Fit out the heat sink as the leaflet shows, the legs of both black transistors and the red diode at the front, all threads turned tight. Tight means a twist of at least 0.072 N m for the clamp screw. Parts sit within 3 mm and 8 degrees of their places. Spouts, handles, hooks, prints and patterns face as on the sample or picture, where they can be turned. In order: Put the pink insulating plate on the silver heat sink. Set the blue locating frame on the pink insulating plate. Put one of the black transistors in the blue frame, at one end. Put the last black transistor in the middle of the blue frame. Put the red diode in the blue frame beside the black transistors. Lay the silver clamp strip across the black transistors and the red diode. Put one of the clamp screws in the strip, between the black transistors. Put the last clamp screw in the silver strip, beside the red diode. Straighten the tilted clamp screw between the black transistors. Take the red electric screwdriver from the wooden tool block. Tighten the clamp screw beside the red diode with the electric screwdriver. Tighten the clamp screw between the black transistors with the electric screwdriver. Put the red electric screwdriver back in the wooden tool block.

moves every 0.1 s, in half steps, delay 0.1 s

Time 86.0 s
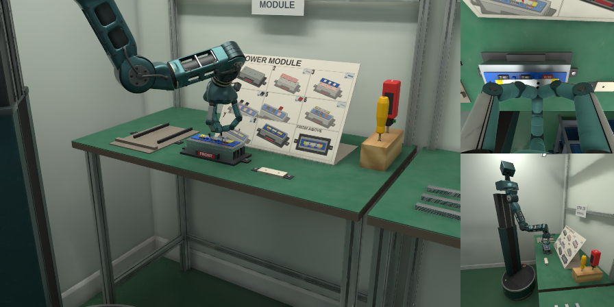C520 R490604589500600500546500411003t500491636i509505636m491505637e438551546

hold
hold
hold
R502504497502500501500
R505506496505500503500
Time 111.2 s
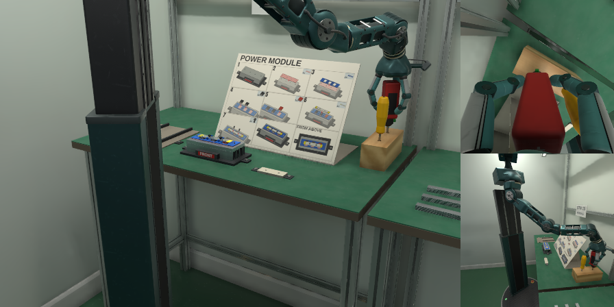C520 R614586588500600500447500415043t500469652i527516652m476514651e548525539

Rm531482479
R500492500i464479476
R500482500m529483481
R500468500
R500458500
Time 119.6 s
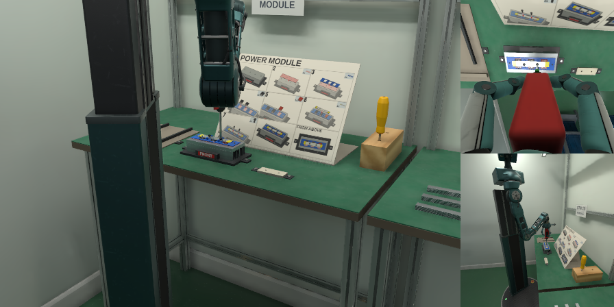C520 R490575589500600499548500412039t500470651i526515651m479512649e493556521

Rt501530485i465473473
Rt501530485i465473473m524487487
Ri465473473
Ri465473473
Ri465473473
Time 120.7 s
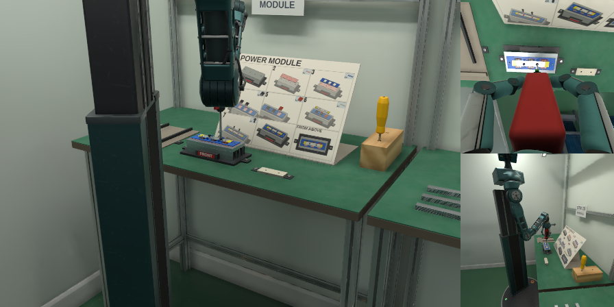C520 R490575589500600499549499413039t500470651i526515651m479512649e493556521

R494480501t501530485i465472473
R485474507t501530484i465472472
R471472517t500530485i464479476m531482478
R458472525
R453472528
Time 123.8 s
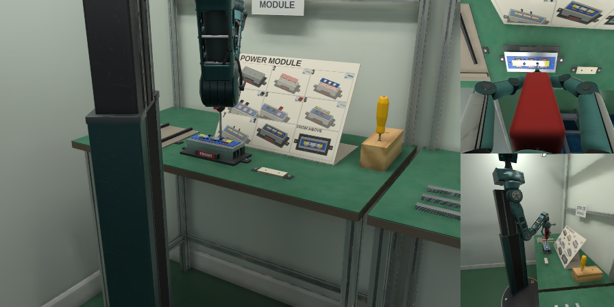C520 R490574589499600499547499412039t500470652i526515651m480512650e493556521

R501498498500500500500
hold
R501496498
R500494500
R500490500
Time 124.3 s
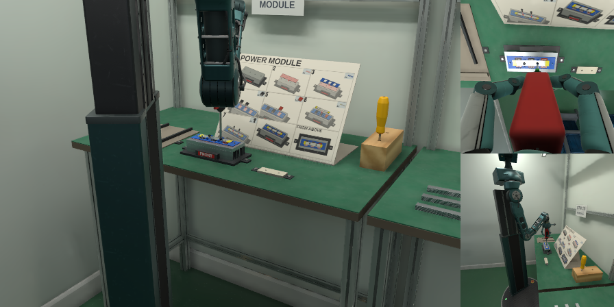C520 R490574589499600499547500412039t500470652i526515651m480512650e493556521

R500490500
hold
R498496499
hold
hold
hold
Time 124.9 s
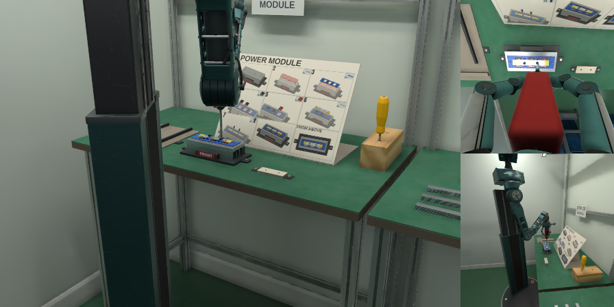C520 R490573589499600499547499412039t500470652i526515651m479512650e493556522

R500494500
R500492500
R500488500502500501500t500529485i463479475m530484480
R500486500
R492488504
R480492511
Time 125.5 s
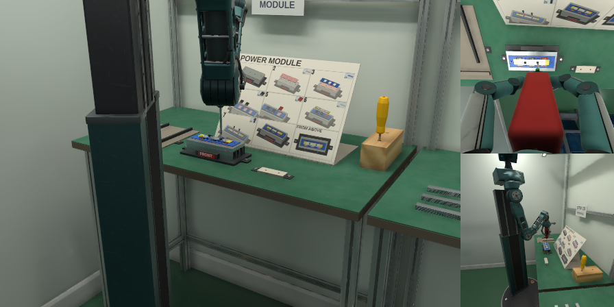C520 R490571589499600500547500412039t500470652i526515651m480512650e493555523

R466498518
R460500523500500503500
R465500519
R476500513
R489498505t500529486i463479475m530484480
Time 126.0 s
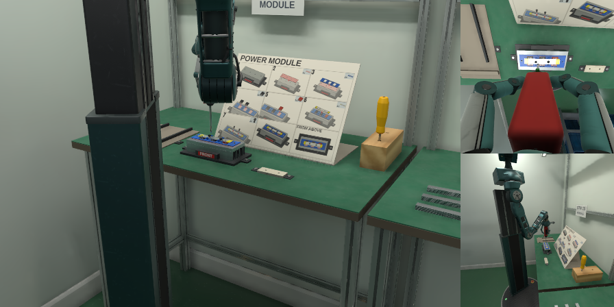C520 R482571594498600499547500412039t500470652i526515651m480512650e491555526

R497498500i463479475m530484480
Ri463479475m530484480
Ri463479475m530484480
R500498500i463479475m530484480
Ri463479474m530485480
Ri463479474m530485480
Ri463479474m530485480
Ri463480474m530485480
R502502501i463480474m530485480
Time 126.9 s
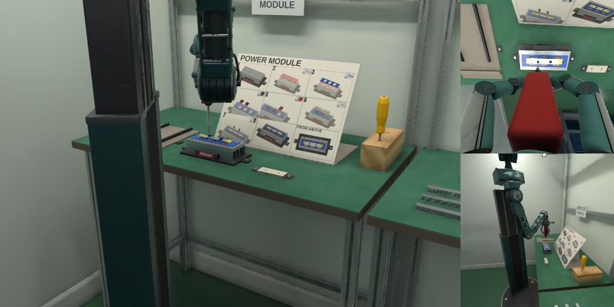C520 R481571594498600500547501412039t500470652i526515651m479512650e491555527

R502506504i463480474m530485480
R503508502i463480474m530485480
R502508501i463480474m530485480
R500510500i463480474m530485480
R498510499i463480474m530485480
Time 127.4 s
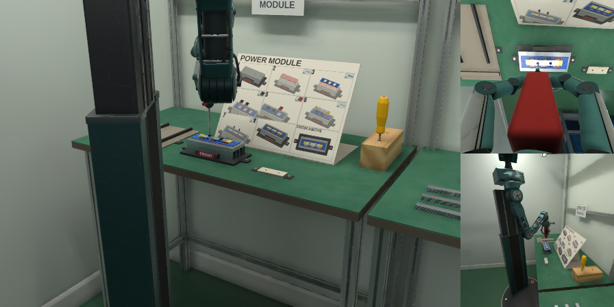C520 R481573595498600500547501412039t500470652i526515651m479512650e491555526

R500510497i463480474m530485480
R501514498499500502500i463480475m530485481
Ri463480475m529485481
R501514498i463480475m529485481
Ri463480475m529485481
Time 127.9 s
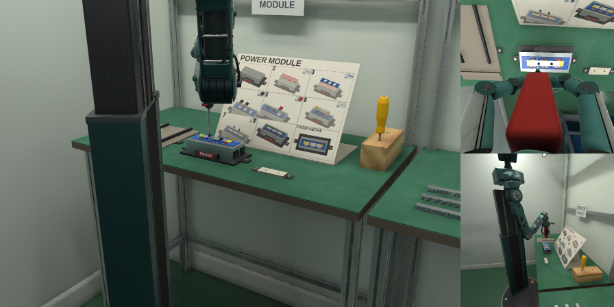C520 R481574595497600501547502412039t500470652i526515650m480512649e491555525

Ri463480475m529485481
Ri463480475m529485482
Ri463480475m529485482
R501514498i463480474m529485481
Ri463480474m529485481
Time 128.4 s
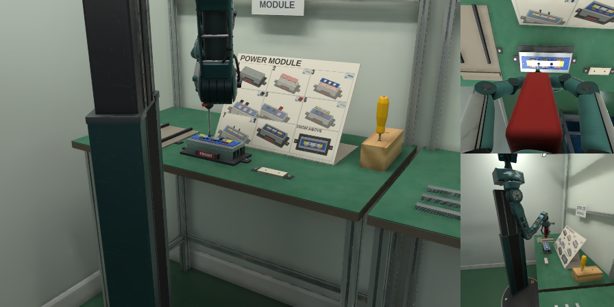C520 R481574595497600501547502412039t500470652i526515650m480512649e491555525

Ri463480474m529485481
R498514499i463480475m529485482
Ri463480475m529485482
R500514497i463480474m529485482
Ri463480474m529485482
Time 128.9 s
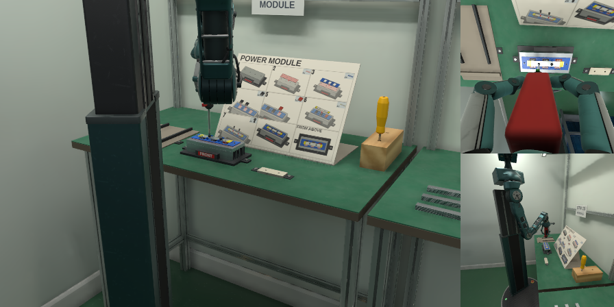C520 R481574595497600501547502412039t500470652i526515650m480512649e491555525

Ri463480474m529485482
Ri463480474m529486482
Ri463480474m529486482
Ri463480474m529486482
Ri463480474m529486482
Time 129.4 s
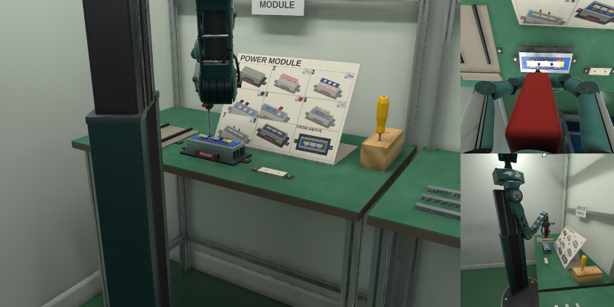C520 R481574595497600501547502412039t500470652i526515650m480512649e491555525

Ri463480474m529486482
Ri463480474m529486482
Ri463480474m529486482
Ri463480474m529486482
R500514497i463480474m529486482
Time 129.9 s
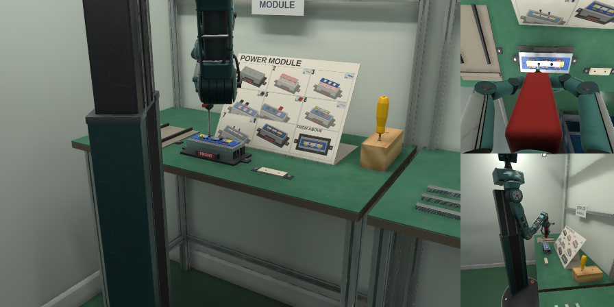C520 R481574595497600501547502412039t500470652i526515650m480512649e491555525

R500516497i463480474m529486482
R500516497i463480474m529486482
Ri463480474m529486482
Ri463480474m529486482
Ri463480474m529486482
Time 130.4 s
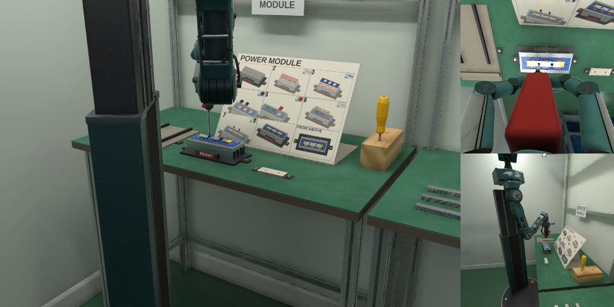C520 R481575595497600501548502412039t500470652i526515650m480512649e491555525

Ri463480474m529486483
Ri463480474m529486483
Ri462480474m529486483
Ri463480474m529486483
Ri463480474m529486483
Ri463480474m529486483
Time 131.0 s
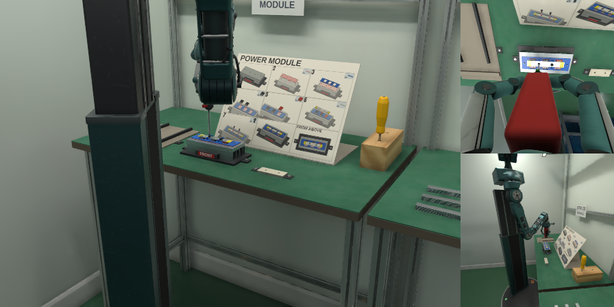C520 R481575595497600501549503413039t500470652i526515650m480512649e491555525

Rt500529486i463480474m529486483
R501512498i463480474m529486483
R501508498498500499500i463480474m529486483
R502504497498498499500i463480474m529486483
R501500498498496499500i462480474m529486483
R501496498497496500500i462480474m529486483
R501494498i462480473m529486482
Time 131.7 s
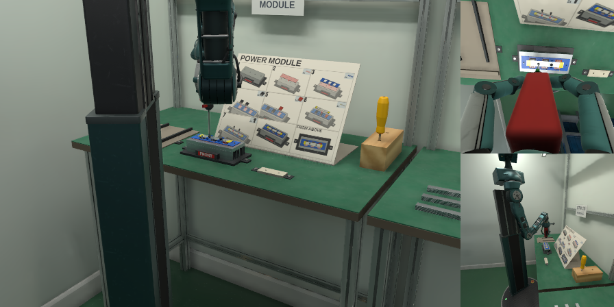C520 R481575595497600500551502414039t500470652i526515650m479512649e491555525

R501492498500498500500i462480473m529486482
R500486500i462480473m529486482
R500484500i462480473m529486482
Ri462480473m529486482
Ri462480473m529486482
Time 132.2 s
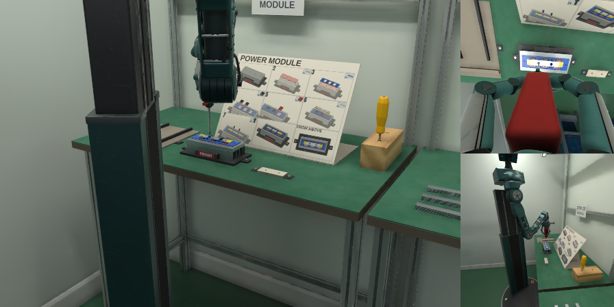C520 R481573595497600500552502415039t500470652i526515650m479512649e491555526

Ri462480473m529486482
Ri462480473m529486482
R498496499i462480473m529486482
R500490497i462480473m529486482
R501482498i462480473m529486482
R500478500i462480473m529486482
R508476496i462480473m529486482
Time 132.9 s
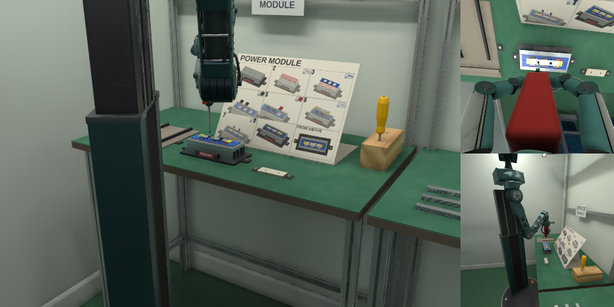C520 R481571594497600500552501415039t500470652i526515650m479512649e491554527

R524482487i462480473m529486482
R538488480500506500500i462480473m529486482
R546494473498514499500i462480473m529486482
R552496471500524500500i462480473m529486482
R560498466500532500500i462480473m529486482
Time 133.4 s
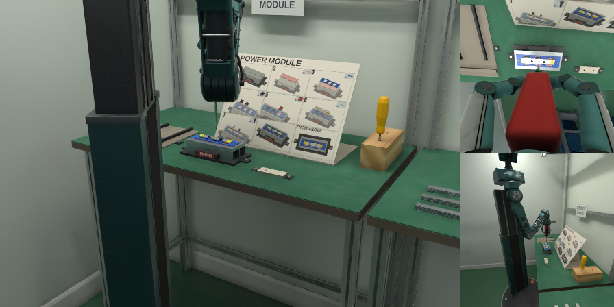C520 R488567591497600500548501412039t500470652i526515650m479512649e493554527

R568498462500538500500i462480473m529486482
R581498454498540499500i462480473m529486482
R590498451500538500500i462480473m529486483
R594498449500538500500i462480473m529486483
R595498452501538498500i462480473m529486483
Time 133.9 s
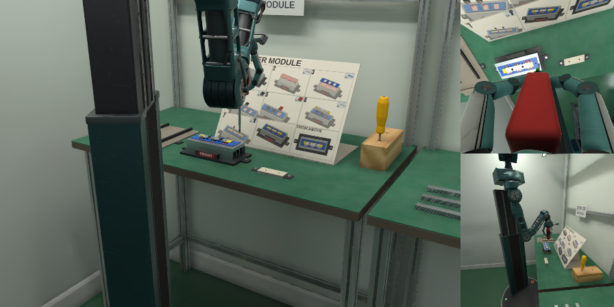C520 R506567581496600501518502402039t500470652i526515650m479512649e496556518

R594500456500538497500i462480473m529486482
R594500463498538499500t500528487i462480473m529486482
R595498469498538499500i462480473m529486482
R595498476500538497500i462480472m529486482
R597498483500538497500i462480472m529486482
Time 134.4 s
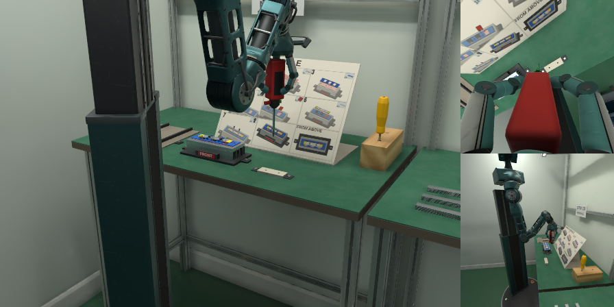C520 R530567570497600502485502401039t500470652i526515650m479512650e499556515

R600498490500534500500i462480472m529486482
R609498498500528500500i462480472m529486482
R614498509501522498500i462480472m529486482
R617498518500518497500i462480472m529486482
R614498526500516497500i462480472m529486482
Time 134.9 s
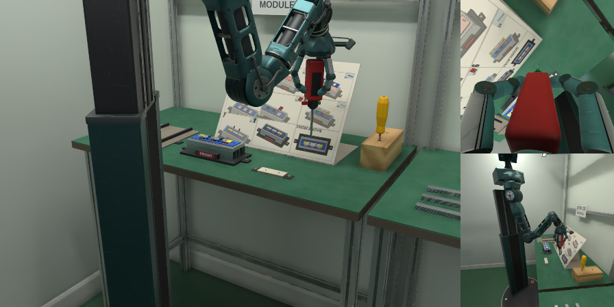C520 R557568568497600503458502409039t500470652i526515650m479512650e511553520

R612498535501514498500i462480472m529486482
R609496540501514498500i462480472m529486482
R607496546501514498500i462480472m529486482
R608496549501514498500i462480472m529486482
R606498550501514498500i462480472m529486482
